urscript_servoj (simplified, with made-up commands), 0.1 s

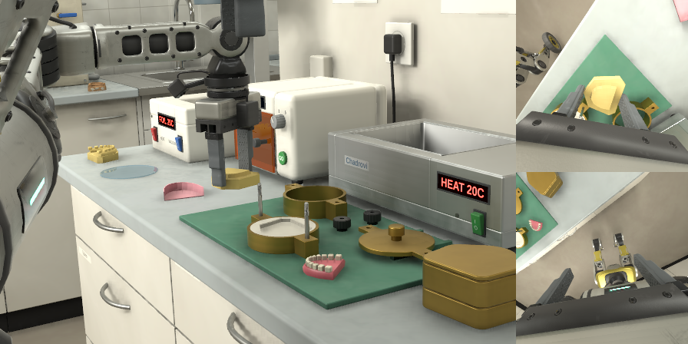R joints 153 7 -100 81 -29 100 -106, 278 29 1250, 0 0 -100, 0 -100 0, 110. L joints 29 105 -30 86 103 -90 -51, 312 587 994, 0 0 -100, 65 76 0, 62. Torso joints 376. Base. Camera 212 -593 1271, 11 97 -23, 99 -13 -4
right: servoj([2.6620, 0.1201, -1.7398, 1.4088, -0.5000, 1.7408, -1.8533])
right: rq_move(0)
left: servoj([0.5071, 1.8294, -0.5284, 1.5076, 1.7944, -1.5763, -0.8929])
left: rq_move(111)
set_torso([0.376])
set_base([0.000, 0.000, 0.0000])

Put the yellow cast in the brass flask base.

left: servoj([0.4397, 1.7821, -0.3022, 1.5715, 1.7620, -1.7119, -0.9216])
left: rq_move(132)
